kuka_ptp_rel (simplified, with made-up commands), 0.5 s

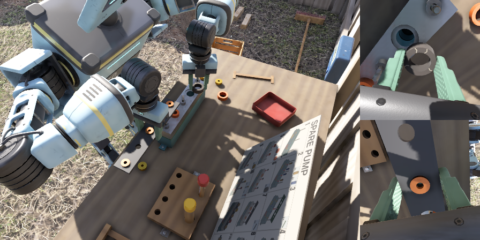R joints 137 46 -85 122 -71 99 -17, 403 -180 163, 0 -1 -100, -100 -8 0, 50. L joints 141 31 -96 117 -71 87 28, 409 95 130, 0 0 -100, 84 55 0, 40. Torso joints 369. Base. Camera 735 -527 784, -35 53 -77, 84 54 -1

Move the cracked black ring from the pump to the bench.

R: PTP_REL {A1 -0.29, A2 0.11, A3 -0.16, A4 0.26, A5 -0.20, A6 -0.22, A7 0.08}
R: GRIP(39.8)
L: PTP_REL {A1 -7.83, A2 -1.43, A3 -2.12, A4 -17.20, A5 -7.29, A6 -0.05, A7 -36.23}
L: GRIP(30.1)
SET_torso({t1 2.4})
